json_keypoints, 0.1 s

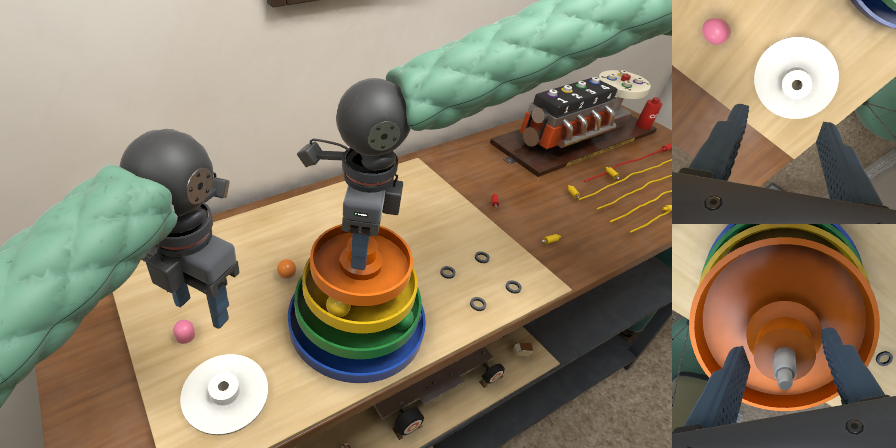R 640 -248 192, 0 0 -100, 50 -86 0, 57. L 726 -24 185, -1 1 -100, -98 -19 0, 54. Camera 346 165 686, 48 -57 -67, -75 -66 3
{"right": {"points": [639.4, -247.7, 312.2, 620.5, -214.8, 192.0, 659.3, -281.3, 192.4]}, "left": {"points": [726.5, -25.2, 305.5, 689.4, -31.2, 185.6, 762.5, -17.3, 185.4]}}

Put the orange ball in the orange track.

{"right": {"points": [635.5, -254.0, 343.5, 608.3, -206.8, 223.3, 663.8, -301.7, 223.7]}, "left": {"points": [741.2, -61.9, 294.7, 702.6, -67.4, 175.3, 774.4, -47.9, 174.4]}}
